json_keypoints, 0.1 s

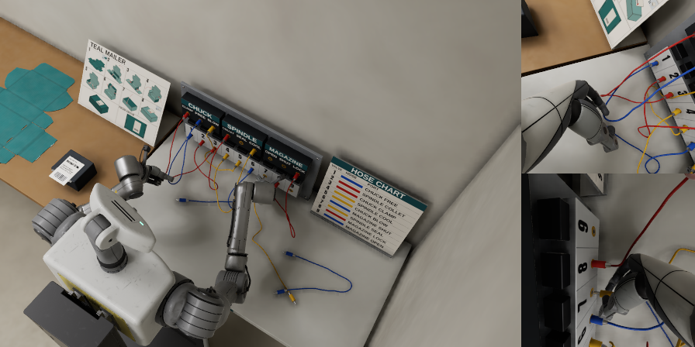R 731 -51 72, 60 69 -40, -5 -47 -88, 1, tips 18 38 122, 19 62 124, 7 49 68, -11 47 61. L 514 220 130, 47 -69 -55, -18 -68 70, 12, tips 16 -31 122, 18 -71 123, 7 -47 80, -11 -44 71. Base. Camera -201 -482 1715, 49 23 -84, 53 -84 8
{"right": {"points": [658.8, -133.9, 120.0, 731.5, -46.1, 81.1, 730.6, -55.8, 62.8], "thumb": [17.7, 38.4, 121.9], "index": [18.8, 62.0, 123.9], "middle": [7.1, 48.6, 68.1], "ring": [-10.7, 46.7, 60.6]}, "left": {"points": [457.0, 303.0, 195.6, 511.0, 209.3, 141.3, 516.9, 231.1, 118.8], "thumb": [16.4, -30.9, 122.1], "index": [18.2, -70.6, 123.3], "middle": [7.0, -47.2, 79.8], "ring": [-10.6, -43.5, 71.1]}, "base": [0.0, 0.0, 0.000]}

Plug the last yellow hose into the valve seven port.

{"right": {"points": [665.3, -132.8, 120.2, 738.1, -45.4, 80.8, 737.1, -54.8, 63.2], "thumb": [19.7, 58.4, 113.8], "index": [22.8, 42.0, 111.9], "middle": [7.1, 48.4, 67.6], "ring": [-10.7, 46.5, 60.1]}, "left": {"points": [456.9, 303.0, 195.6, 510.9, 209.3, 141.2, 516.8, 231.2, 118.8], "thumb": [16.1, -30.6, 122.0], "index": [17.5, -70.7, 123.7], "middle": [7.0, -47.3, 80.0], "ring": [-10.7, -43.9, 71.4]}, "base": [0.2, 0.0, 0.000]}
